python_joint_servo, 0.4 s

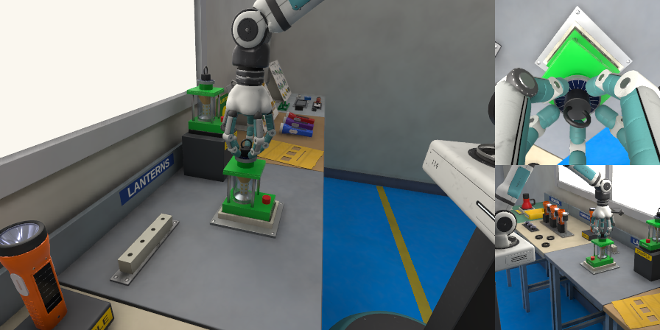R joints 5 24 103 0 53 -167, 585 -43 189, 0 0 -100, -95 31 0, 40, tips 0 -28 146, 26 -9 146, 17 22 146, -16 23 147, -27 -9 147. Torso joints 657. Camera 492 548 428, 13 -89 -43, -98 -17 5
arm.servo_j([0.083, 0.415, 1.796, -0.002, 0.931, -2.910])
arm.gripper.move(0.040)
arm.move_thumb(0.000, -0.028, 0.146)
arm.move_index(0.026, -0.009, 0.146)
arm.move_middle(0.017, 0.022, 0.146)
arm.move_ring(-0.016, 0.023, 0.147)
arm.move_little(-0.027, -0.009, 0.147)
torso.move(0.657)

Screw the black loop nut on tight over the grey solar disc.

arm.servo_j([0.083, 0.418, 1.793, -0.003, 0.933, -2.853])
arm.gripper.move(0.027)
arm.move_thumb(0.000, -0.021, 0.146)
arm.move_index(0.019, -0.006, 0.147)
arm.move_middle(0.013, 0.018, 0.146)
arm.move_ring(-0.011, 0.016, 0.147)
arm.move_little(-0.019, -0.006, 0.147)
